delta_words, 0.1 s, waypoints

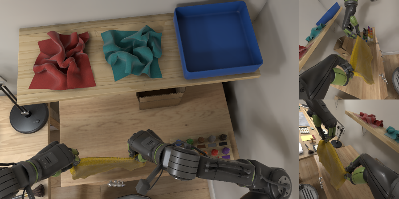R -32 793 92, -20 97 -16, -64 0 77, 0, tips 15 38 125, 26 49 125, 7 51 126, -10 43 56, -22 42 51. L -225 789 65, 1 100 1, -74 2 -68, 0, tips 19 -44 122, 24 -59 126, 7 -53 124, -11 -43 56, -22 -42 51. Base. Camera 1044, 1 95 32, 100 -1 0

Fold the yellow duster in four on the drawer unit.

R right 1 away 1 tipaway 0t504534483i493483492m497484490r500500500l501499501 L left 2 tipaway 0t499479490i497516494m498510494r500500500l501500501 B499500500
